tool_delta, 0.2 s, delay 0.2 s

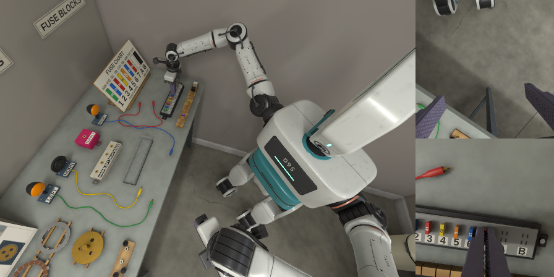R -91 840 779, -1 100 0, 24 0 97, 4. L 88 617 -7, 0 100 0, 51 0 -86, 128. Base. Camera 881, 11 86 49, 99 -13 0

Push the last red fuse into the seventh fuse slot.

R500500506500499500496 L499497500500500500500
